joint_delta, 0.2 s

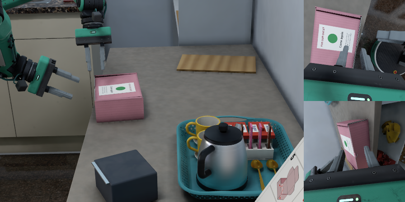R joints 115 9 -126 128 -151 79 39, 540 21 898, 87 19 -46, -45 -10 -89, 49. L joints 105 39 -101 101 108 -64 -19, 604 91 941, 9 -40 -91, -98 -21 -1, 30. Torso joints 509. Base. Camera 943 -1330 1460, -11 91 -41, 99 10 -3

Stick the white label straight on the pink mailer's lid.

R559569516525589419437512 L521552507535520473487510 B500500500
